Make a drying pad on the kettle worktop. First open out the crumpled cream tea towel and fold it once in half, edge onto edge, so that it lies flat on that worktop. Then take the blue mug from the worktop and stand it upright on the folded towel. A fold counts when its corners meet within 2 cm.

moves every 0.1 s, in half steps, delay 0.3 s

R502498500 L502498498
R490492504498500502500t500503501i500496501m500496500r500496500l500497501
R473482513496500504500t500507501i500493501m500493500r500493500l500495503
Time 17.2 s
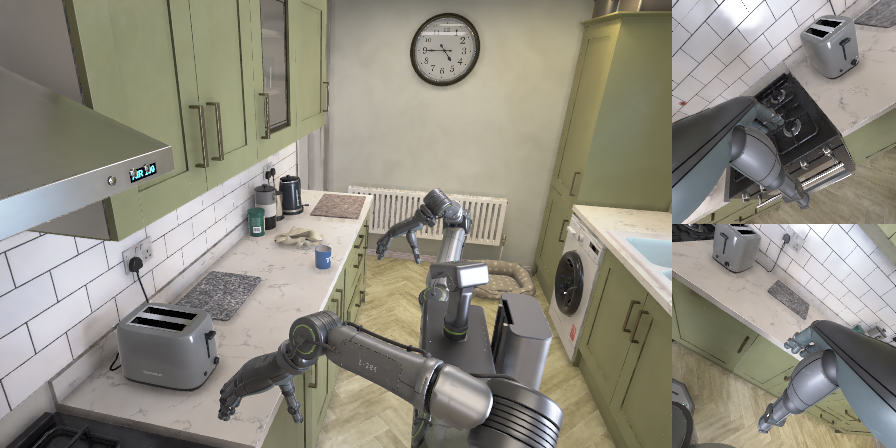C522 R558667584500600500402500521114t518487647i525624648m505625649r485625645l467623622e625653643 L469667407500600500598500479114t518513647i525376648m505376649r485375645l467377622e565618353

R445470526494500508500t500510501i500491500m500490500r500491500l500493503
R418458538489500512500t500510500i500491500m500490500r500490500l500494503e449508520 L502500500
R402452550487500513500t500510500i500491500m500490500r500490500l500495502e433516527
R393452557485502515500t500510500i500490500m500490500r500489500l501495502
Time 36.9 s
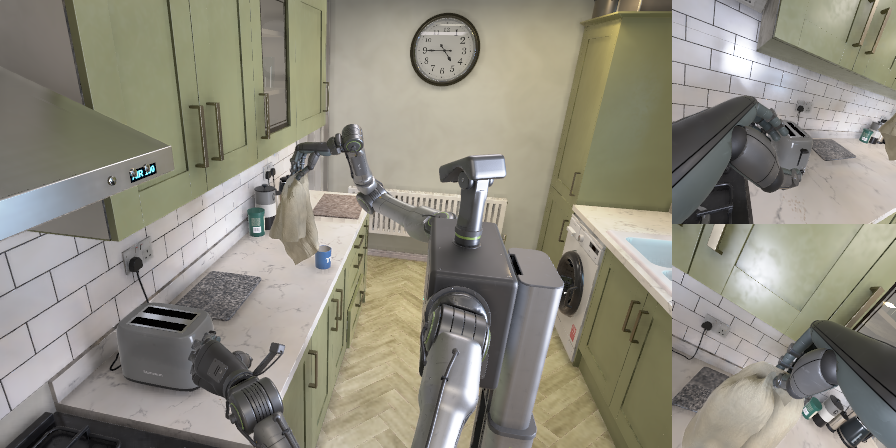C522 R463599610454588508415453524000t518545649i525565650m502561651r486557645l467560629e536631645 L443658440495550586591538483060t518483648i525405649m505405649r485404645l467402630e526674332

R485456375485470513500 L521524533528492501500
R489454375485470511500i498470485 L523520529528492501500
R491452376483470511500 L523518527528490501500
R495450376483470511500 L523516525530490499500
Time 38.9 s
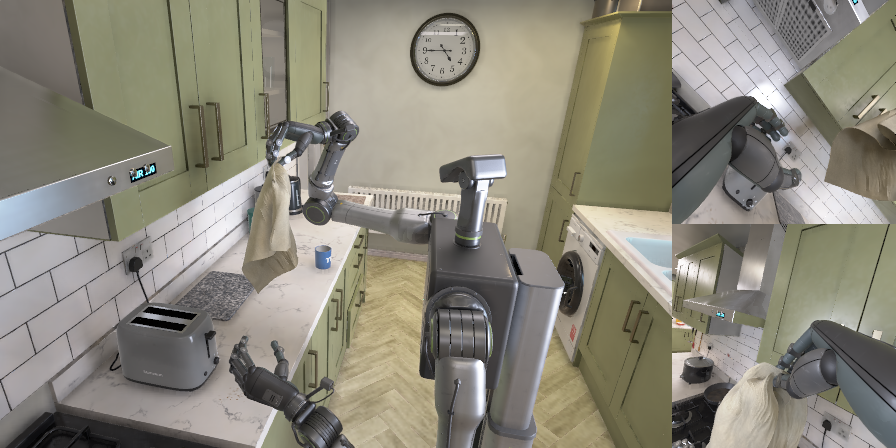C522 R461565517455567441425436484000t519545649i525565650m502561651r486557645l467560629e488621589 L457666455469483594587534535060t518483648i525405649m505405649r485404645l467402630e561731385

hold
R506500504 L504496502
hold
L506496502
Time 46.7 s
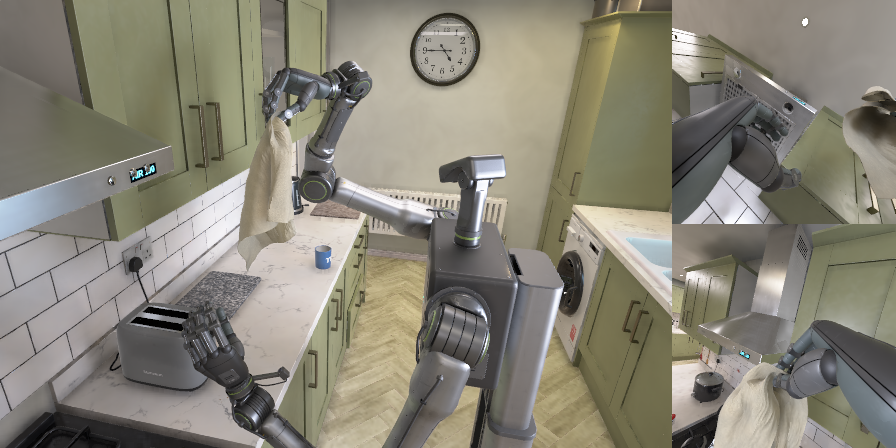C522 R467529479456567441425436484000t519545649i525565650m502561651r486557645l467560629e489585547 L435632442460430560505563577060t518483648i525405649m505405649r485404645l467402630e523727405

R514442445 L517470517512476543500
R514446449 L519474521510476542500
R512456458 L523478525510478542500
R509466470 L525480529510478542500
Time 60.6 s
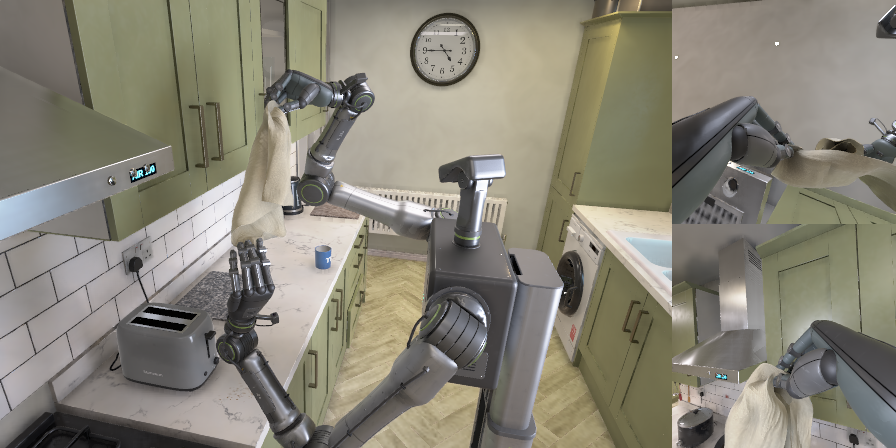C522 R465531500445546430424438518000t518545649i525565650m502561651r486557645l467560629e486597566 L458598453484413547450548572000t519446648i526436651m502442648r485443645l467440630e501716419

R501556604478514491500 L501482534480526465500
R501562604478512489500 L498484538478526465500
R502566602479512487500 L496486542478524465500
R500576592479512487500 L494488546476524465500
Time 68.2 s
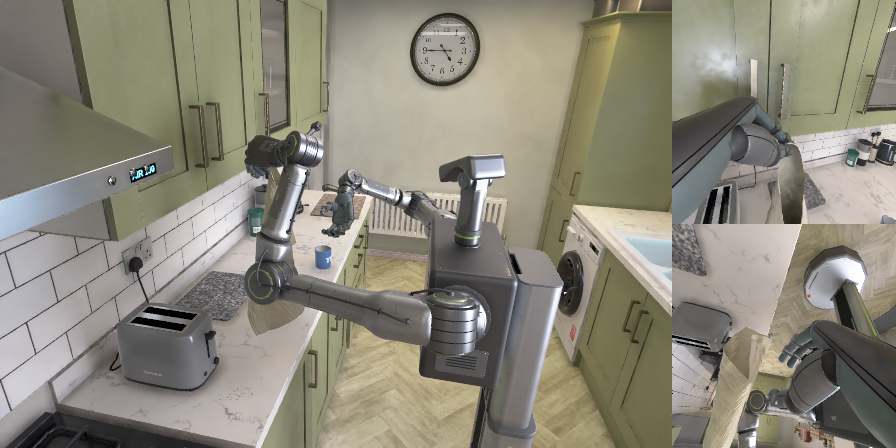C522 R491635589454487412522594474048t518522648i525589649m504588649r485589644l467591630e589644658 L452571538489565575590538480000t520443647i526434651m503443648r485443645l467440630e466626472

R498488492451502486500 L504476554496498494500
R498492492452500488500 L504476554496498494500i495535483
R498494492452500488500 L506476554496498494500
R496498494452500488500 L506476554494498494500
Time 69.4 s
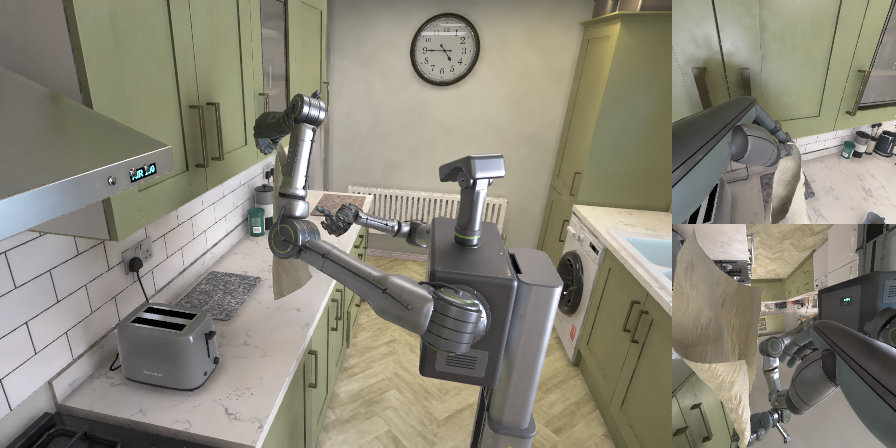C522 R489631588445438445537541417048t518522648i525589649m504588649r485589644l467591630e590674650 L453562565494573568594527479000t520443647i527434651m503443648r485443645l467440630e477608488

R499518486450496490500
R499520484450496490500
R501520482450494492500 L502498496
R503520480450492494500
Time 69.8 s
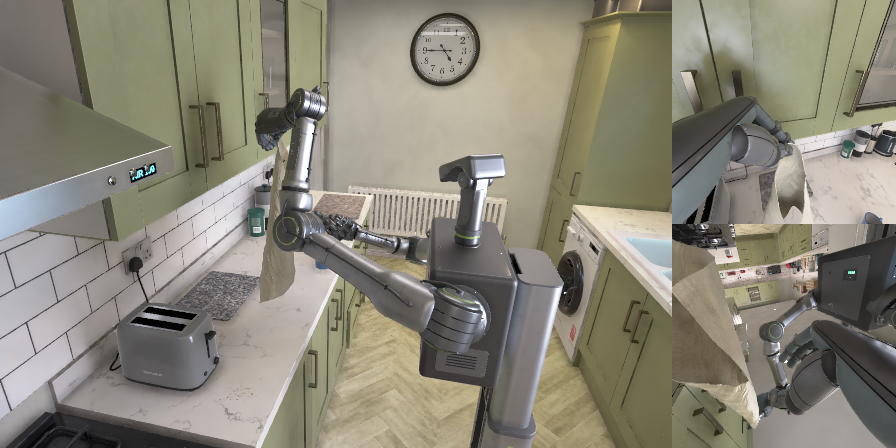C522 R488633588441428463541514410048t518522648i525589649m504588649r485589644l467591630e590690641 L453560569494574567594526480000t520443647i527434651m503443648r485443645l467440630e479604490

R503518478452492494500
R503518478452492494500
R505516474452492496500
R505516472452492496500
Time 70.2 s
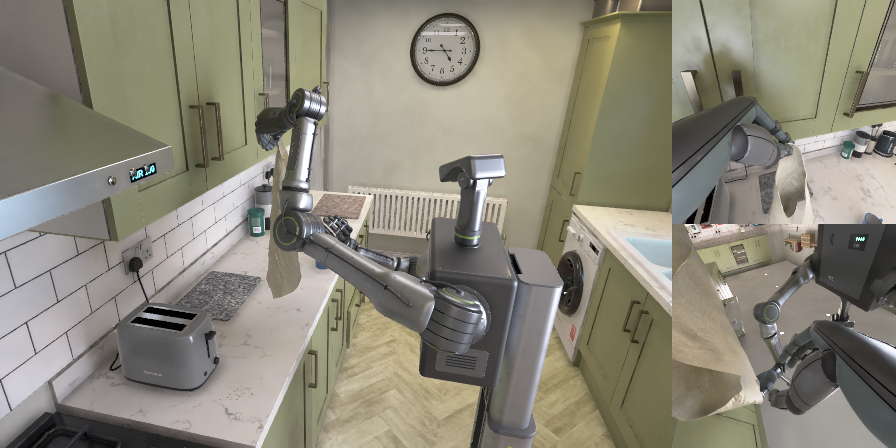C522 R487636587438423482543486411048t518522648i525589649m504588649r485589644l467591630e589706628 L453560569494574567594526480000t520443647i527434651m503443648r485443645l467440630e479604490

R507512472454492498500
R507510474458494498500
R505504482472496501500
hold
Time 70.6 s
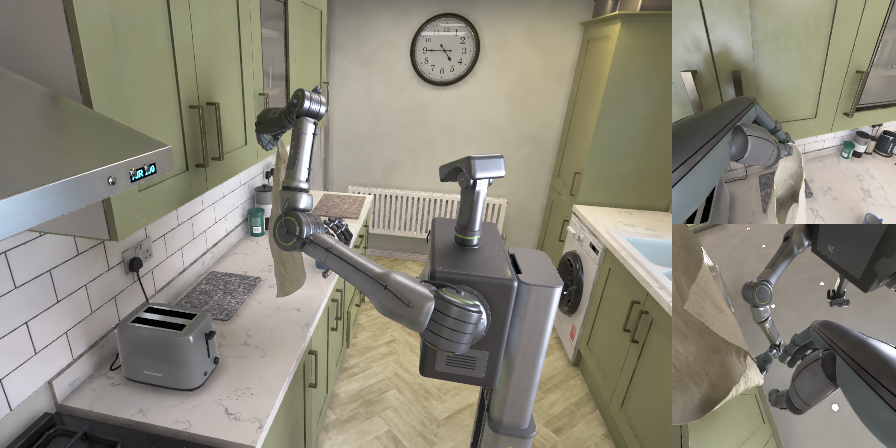C522 R488640584436423503547458422048t518522648i525589649m504588649r485589644l467591630e588724604 L453560569494574567594526480000t520443647i527434651m503443648r485443645l467440630e479604490

R502500496494498500500
hold
hold
hold
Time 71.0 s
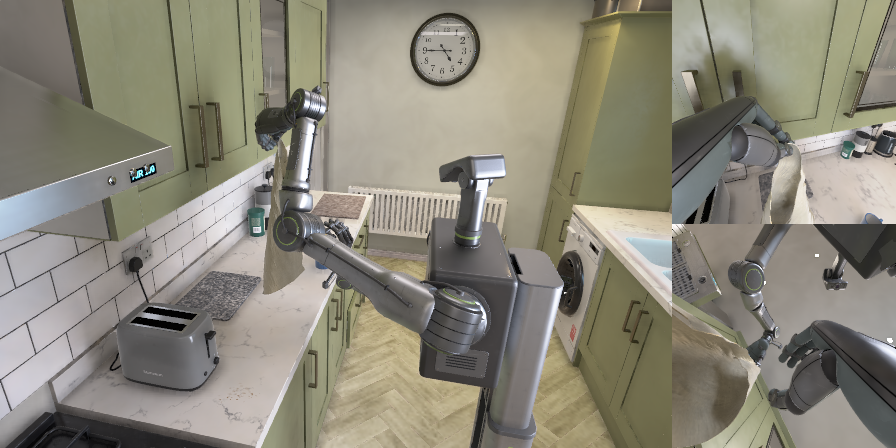C522 R488641581436425514548446431048t518522648i525589649m504588649r485589644l467591630e587729594 L453560569494574567594526480000t520443647i527434651m503443648r485443645l467440630e480604490

hold
hold
R500498492 L502498492
R500498490 L502496490
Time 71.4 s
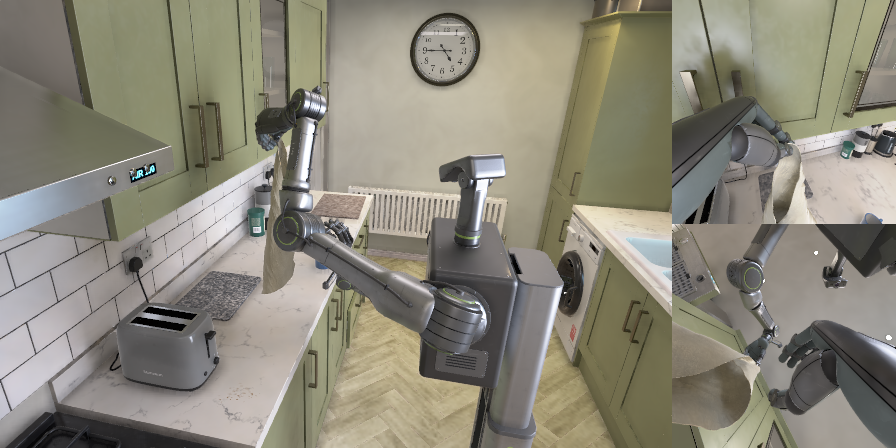C522 R488641582435425514549445432048t518522648i525589649m504588649r485589644l467591630e587729594 L453560570494574567594526480000t520443647i527434651m503443648r485443645l467440630e480604490

hold
hold
hold
L502498496
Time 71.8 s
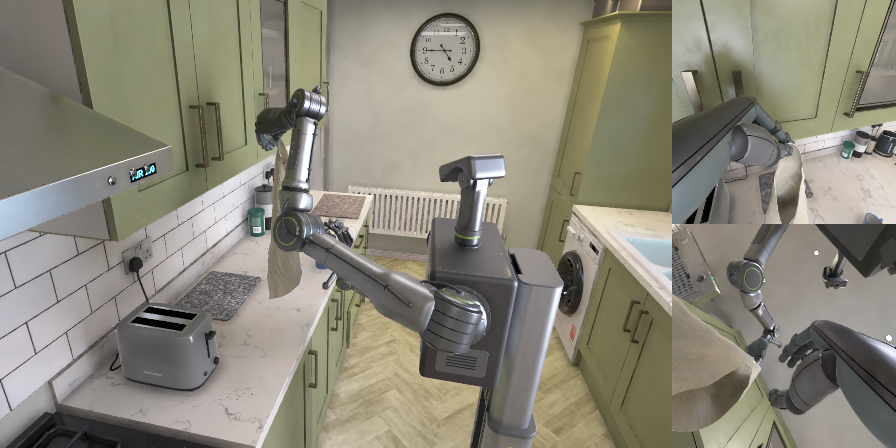C522 R488641581435425514548445432048t518522648i525589649m504588649r485589644l467591630e587730593 L453560569494574567594526480000t520443647i527434651m503443648r485443645l467440630e479604490

hold
hold
R502498492494500500500
R502498490490498500500
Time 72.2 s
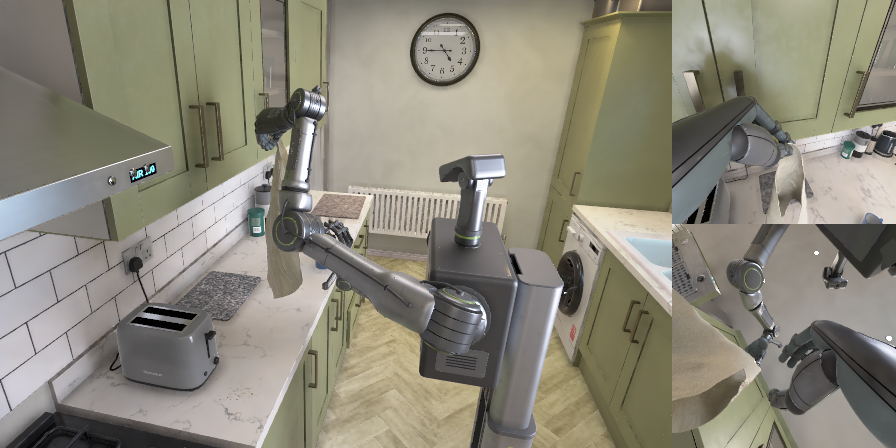C522 R488641581435425514549445432048t518522648i525589649m504588649r485589644l467591630e587730593 L453560569494574567594526480000t520443647i527434651m503443648r485443645l467440630e479604490

R504498490490498502500
R504498492
hold
hold
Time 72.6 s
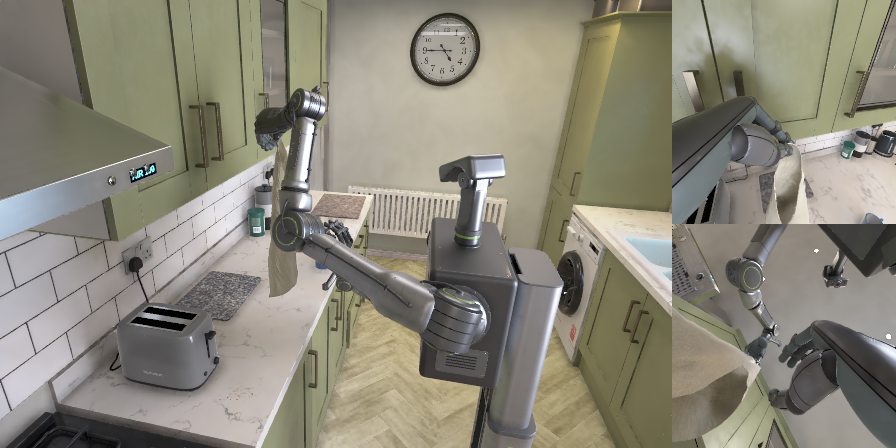C522 R488641580435425516549444433048t518522648i525589649m504588649r485589644l467591630e587731590 L453560569494574567594526480000t520443647i527434651m503443648r485443645l467440630e479604490

hold
hold
hold
L504498496
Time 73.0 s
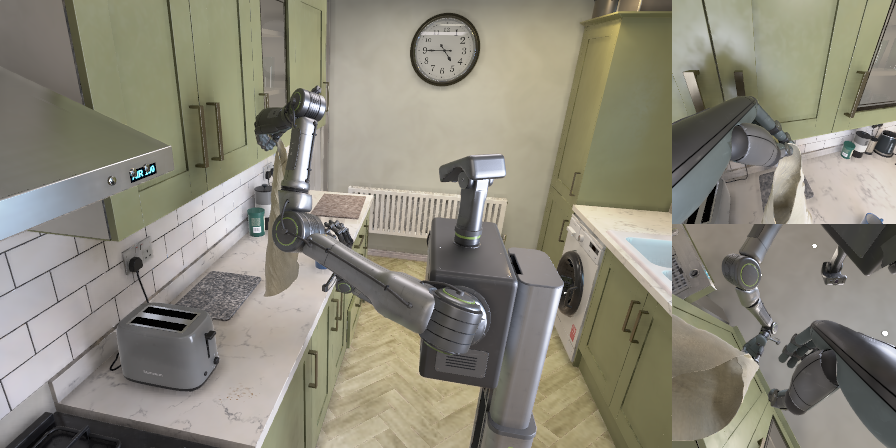C522 R488641580436425517549442435048t518522648i525589649m504588649r485589644l467591630e586731588 L453560569494574567594526480000t520443647i527434651m503443648r485443645l467440630e479604490

hold
hold
hold
hold
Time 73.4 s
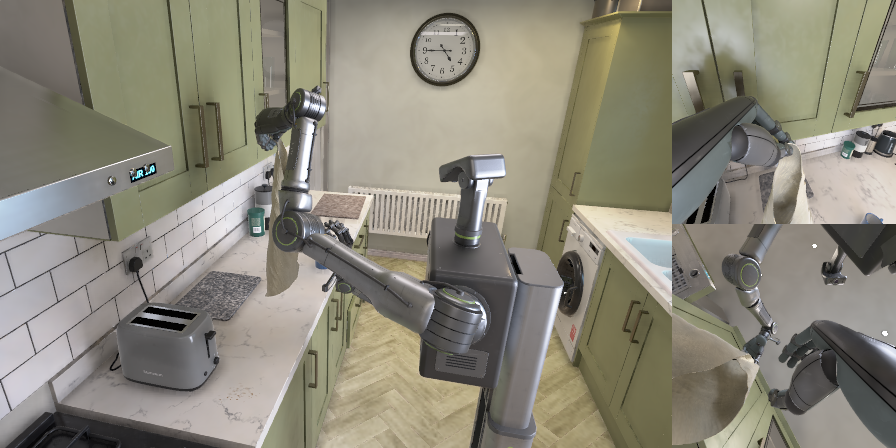C522 R488641580436425517549442435048t518522648i525589649m504588649r485589644l467591630e586731588 L453560569494574567594526480000t520443647i527434651m503443648r485443645l467440630e479604490

hold
hold
hold
hold
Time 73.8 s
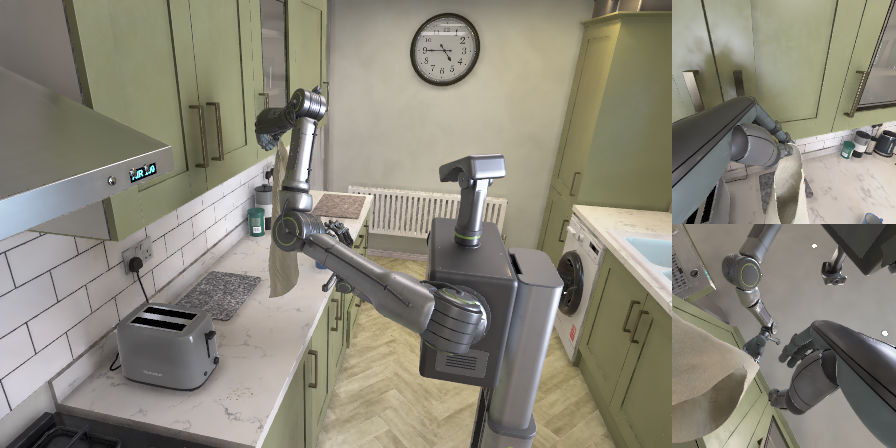C522 R488641580436425517549442435048t518522648i525589649m504588649r485589644l467591630e586731588 L453560569494574567594526480000t520443647i527434651m503443648r485443645l467440630e479605490

hold
hold
hold
hold
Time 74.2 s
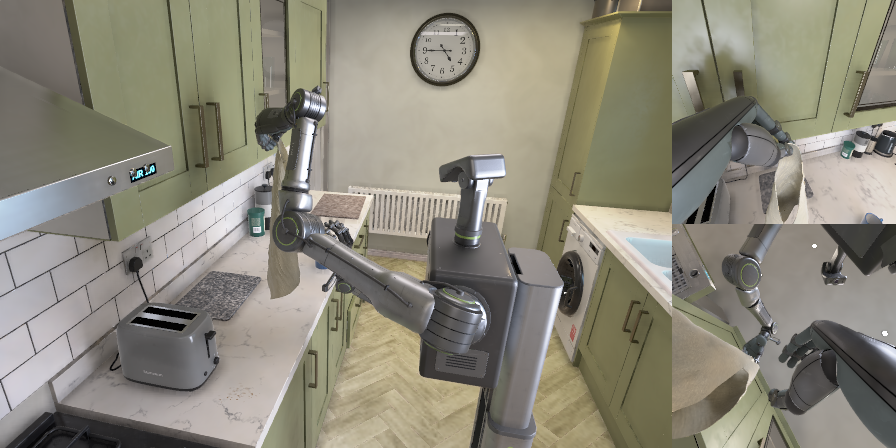C522 R488641580436425517549442435048t518522648i525589649m504588649r485589644l467591630e586731588 L453560569494574567594526480000t520443647i527434651m503443648r485443645l467440630e479605490

hold
hold
hold
hold
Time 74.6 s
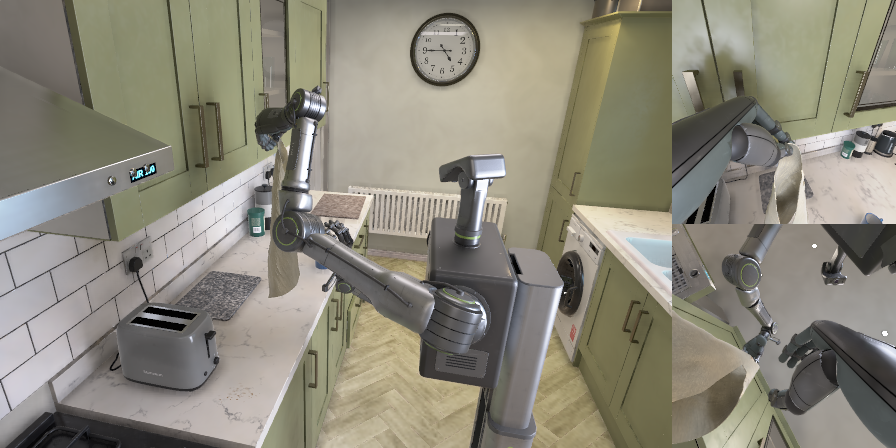C522 R488641580436425517549442435048t518522648i525589649m504588649r485589644l467591630e586731588 L453560569494574567594526480000t520443647i527434651m503443648r485443645l467440630e479605490

hold
hold
hold
hold
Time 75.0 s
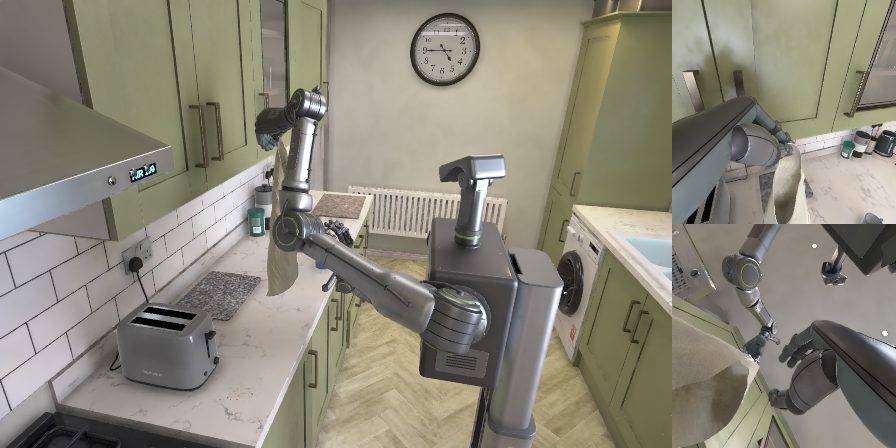C522 R488641580436425517549442435048t518522648i525589649m504588649r485589644l467591630e586731588 L453560569494574567594526480000t520443647i527434651m503443648r485443645l467440630e479605490

hold
hold
hold
hold
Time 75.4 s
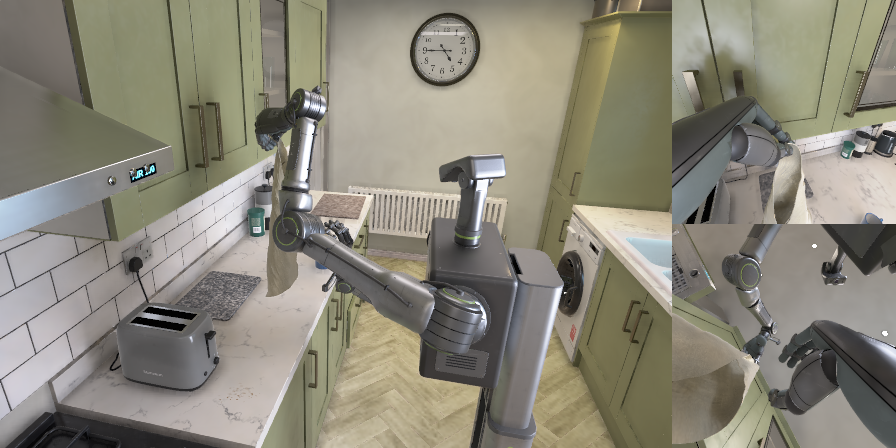C522 R488641580436425517549442435048t518522648i525589649m504588649r485589644l467591630e586731588 L453560569494574567594526480000t520443647i527434651m503443648r485443645l467440630e479605490

hold
hold
hold
hold
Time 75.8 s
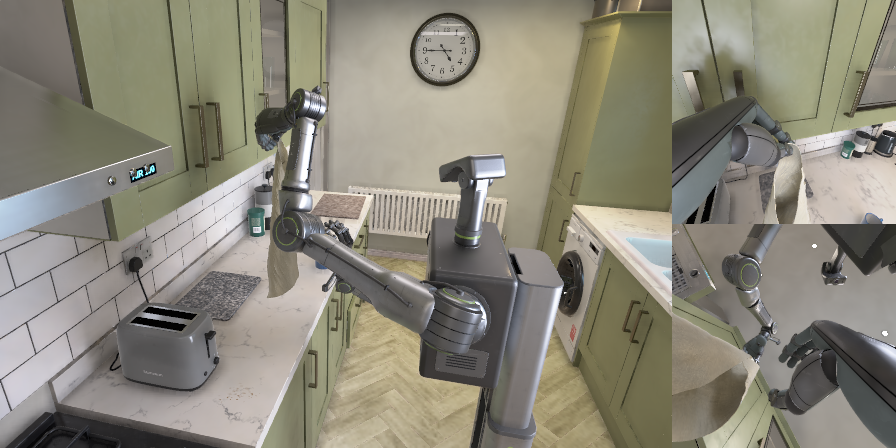C522 R488641580436425517549442435048t518522648i525589649m504588649r485589644l467591630e586731588 L453560569494574567594526480000t520443647i527434651m503443648r485443645l467440630e479605490

hold
hold
hold
hold
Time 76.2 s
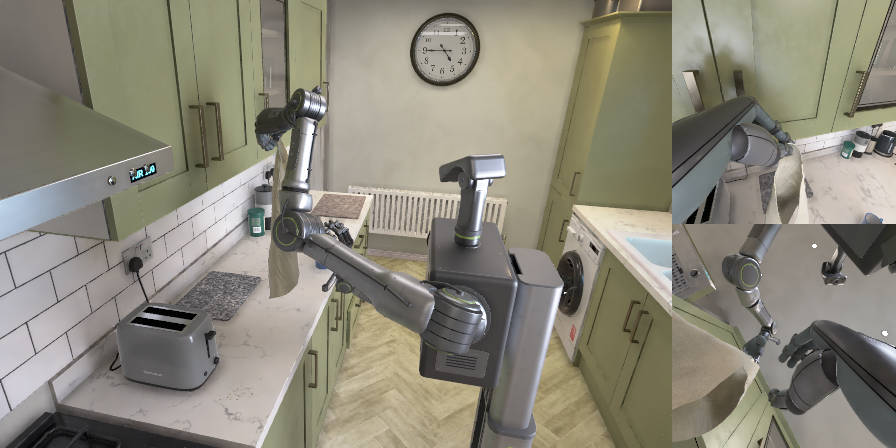C522 R488641580436425517549442435048t518522648i525589649m504588649r485589644l467591630e586731588 L453560569494574567594526480000t520443647i527434651m503443648r485443645l467440630e479605490

hold
hold
hold
hold
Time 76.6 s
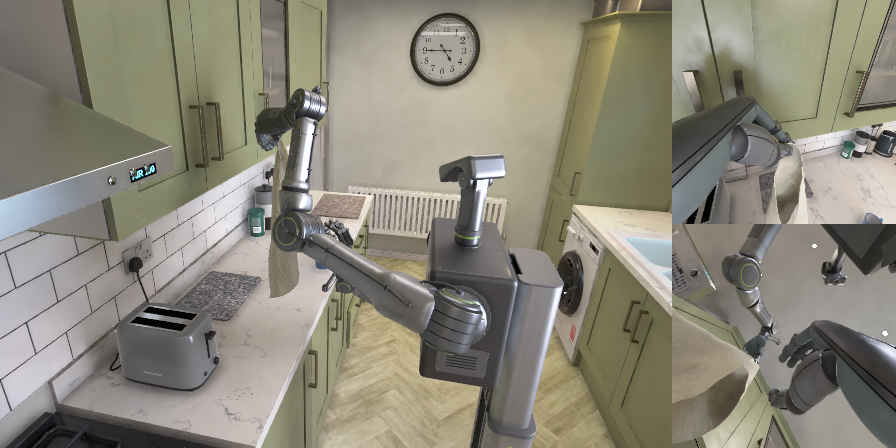C522 R488641580436425517549442435048t518522648i525589649m504588649r485589644l467591630e586731588 L453560569494574567594526480000t520443647i527434651m503443648r485443645l467440630e479605490

hold
hold
hold
hold
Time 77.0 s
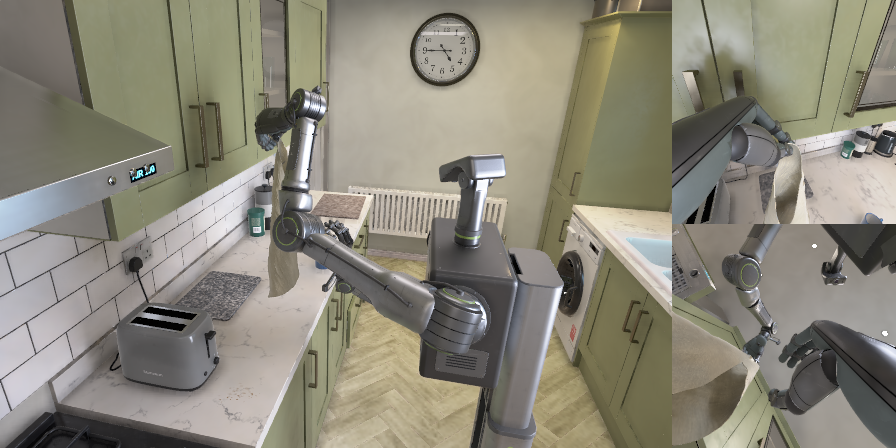C522 R488641580436425517549442435048t518522648i525589649m504588649r485589644l467591630e586731588 L453560569494574567594526480000t520443647i527434651m503443648r485443645l467440630e479605490

hold
hold
hold
hold
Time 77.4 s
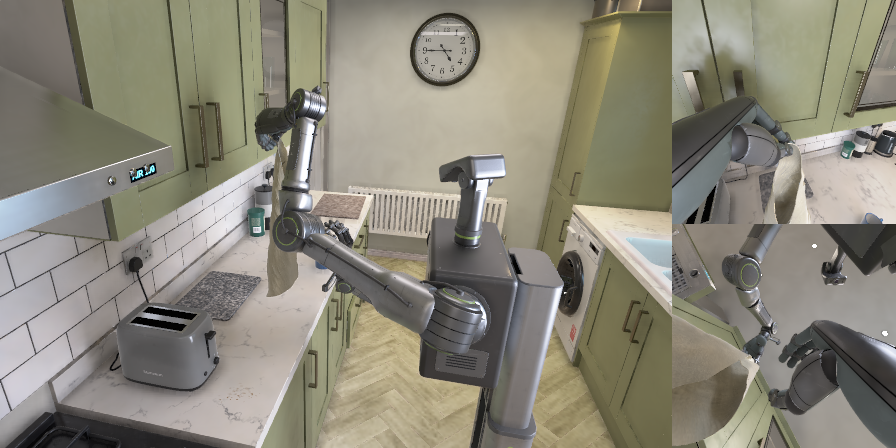C522 R488641580436425517549442435048t518522648i525589649m504588649r485589644l467591630e586731588 L453560569494574567594526480000t520443647i527434651m503443648r485443645l467440630e479605490

hold
hold
hold
hold
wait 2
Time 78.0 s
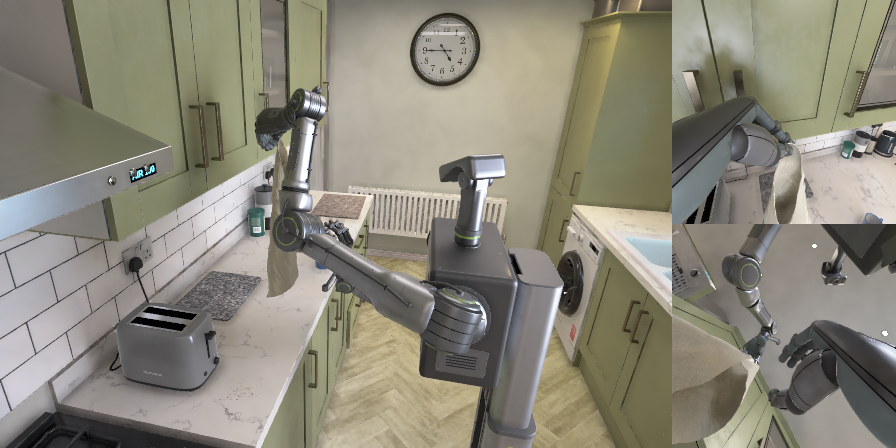C522 R488641580436425517549442435048t518522648i525589649m504588649r485589644l467591630e586731588 L453560569494574567594526480000t520443647i527434651m503443648r485443645l467440630e479605490

hold
hold
hold
hold
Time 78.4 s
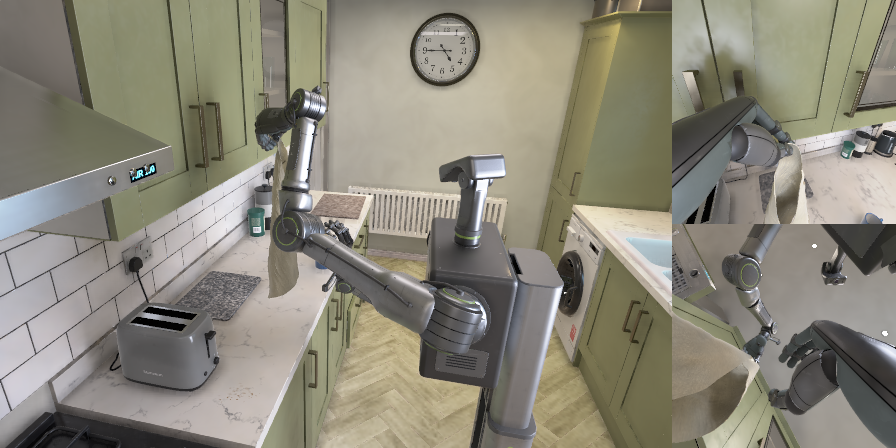C522 R488641580436425517549442435048t518522648i525589649m504588649r485589644l467591630e586731588 L453560569494574567594526480000t520443647i527434651m503443648r485443645l467440630e479605490

hold
R498498496496494500500
R492496498490488502500
R486494497482478505500
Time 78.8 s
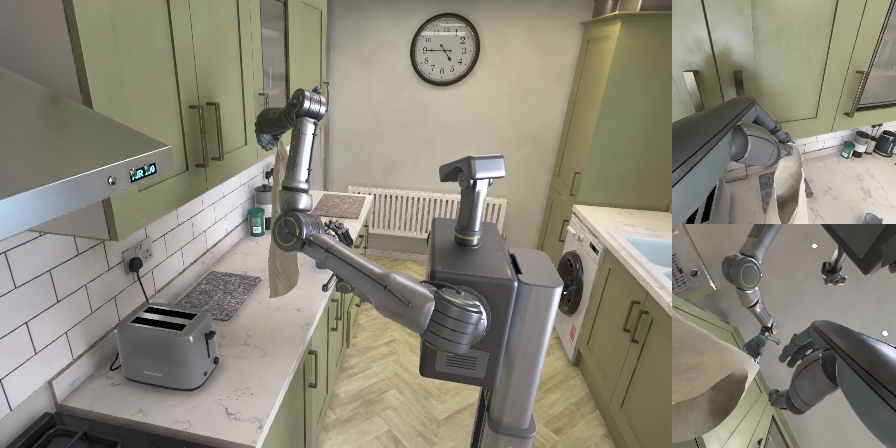C522 R488641580436425517549442435048t518522648i525589649m504588649r485589644l467591630e586731588 L453560569494574567594526480000t520443647i527434651m503443648r485443645l467440630e479605490

R480494497476470507500
R476494497472466509500
R476492497472464509500
R476492499472462509500
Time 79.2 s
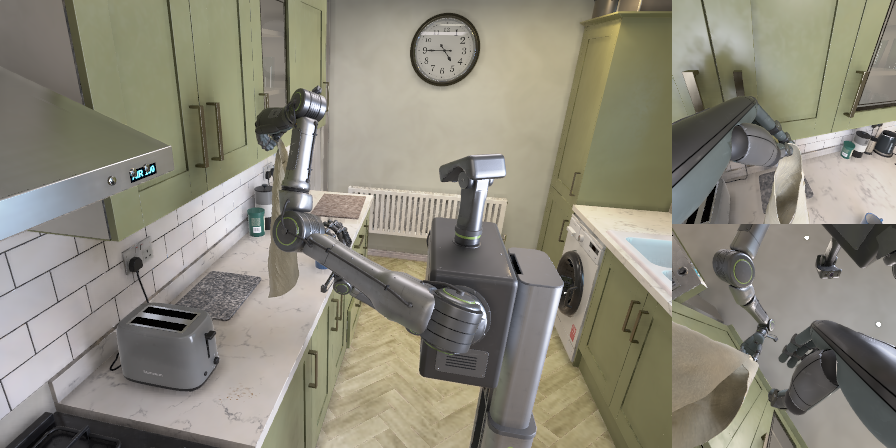C522 R486641580435426517555439443048t518522648i525589649m504588649r485589644l467591630e584732586 L453560569494574567594526480000t520443647i527434651m503443648r485443645l467440630e479605490

R478492499472462509500
R478492499470462509500
R476492497470464509500
R476492497470464509500
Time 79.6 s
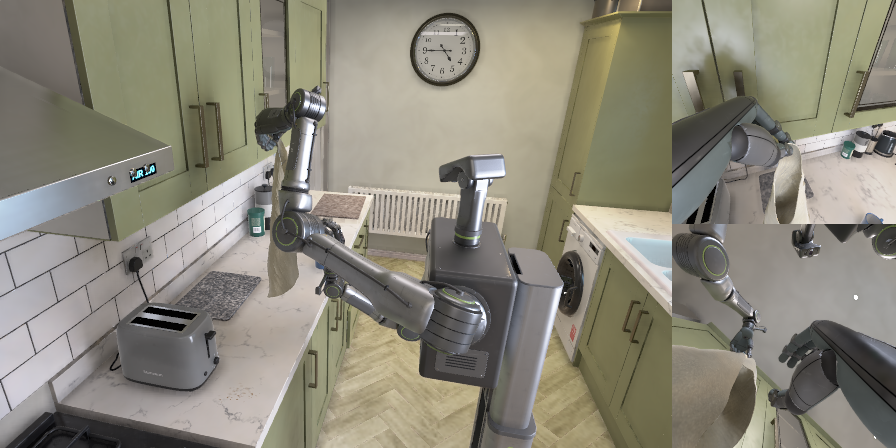C522 R482640580436425515569434470048t518522648i525589649m504588649r485589644l467591630e573733577 L453560569494574567594526480000t520443647i527434651m503443648r485443645l467440630e479605490

R476494497470464509500
R476494497470462509500
R476492497472462509500
R478490499472462509500
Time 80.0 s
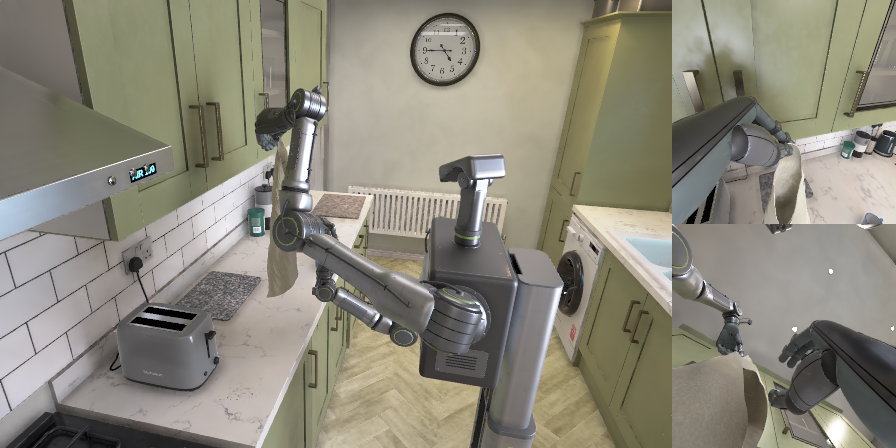C522 R478639580436424515576435493048t518522648i525589649m504588649r485589644l467591630e568733571 L453560569494574567594526480000t520443647i527434651m503443648r485443645l467440630e479604490

R480488499472464507500
R480484497474468507500
R480480495476472505500
R480468495484482503500
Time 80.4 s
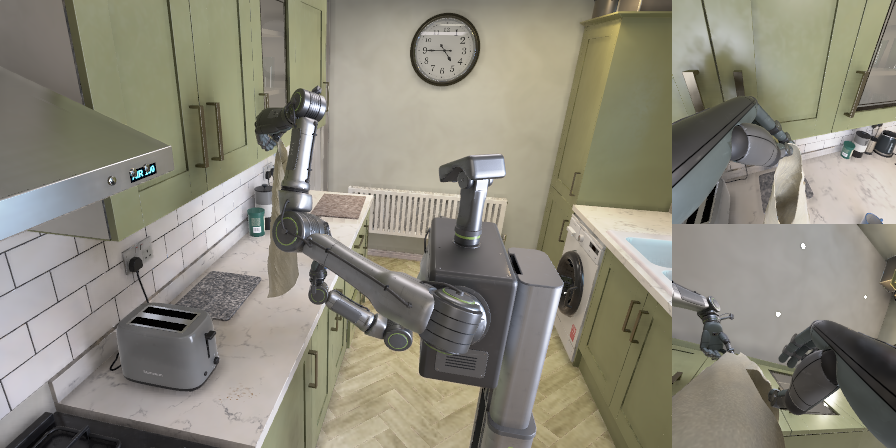C522 R474638580437424513577440521048t518522648i525589649m504588649r485589644l467591630e561732563 L453560569494574567594526480000t520443647i527434651m503443648r485443645l467440630e479604490

R482456495492490502500
R484448493
R486446493
R488444493
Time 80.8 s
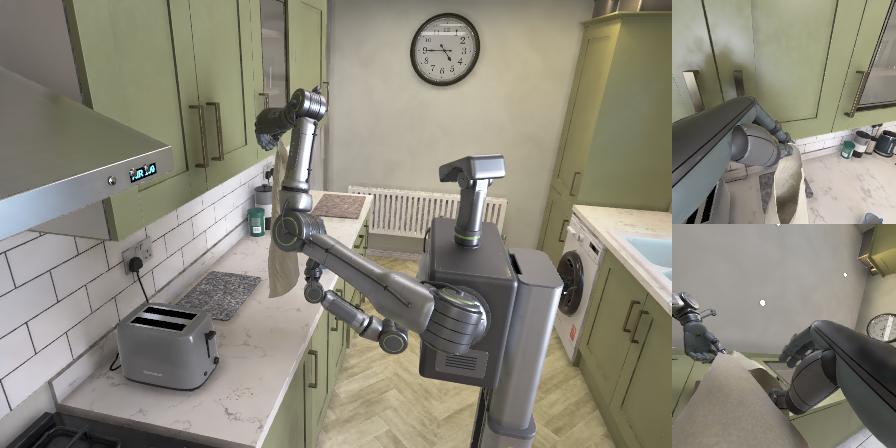C522 R470634580437423513574446539048t518522648i525589649m504588649r485589644l467591630e555731557 L453560569494574567594526480000t520443647i527434651m503443648r485443645l467440630e479604490

R490444494t500502500i500498500m500499500r500499500l500499500
R496446498t500505500i500495500m500495500r500495500l500495500
R502450504t500508500i500492500m500492500r500492500l500492500
R515460515t500510500i500490500m500490500r500490500l500490500
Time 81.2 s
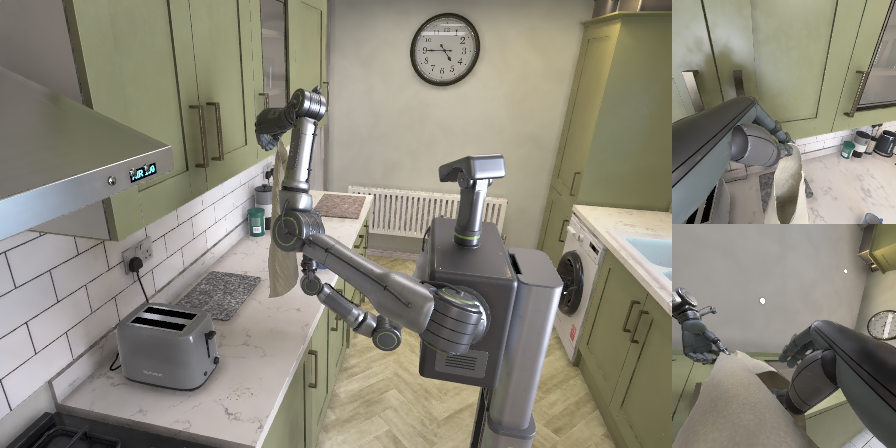C522 R468626580437423513574446540048t518523648i525588649m504588649r485589644l467591630e550729558 L453560569494574567594526480000t520443647i527434651m503443648r485443645l467440630e479604490

R529470525t500509500i500495500m500495500r500495500l500495500
R537478534t500503500i500495500m500495500r500495500l500495500
R538482538i500499500m501500500r500496500l500496500
R536484540t501508498i500494499m500497500r500493500l500494500
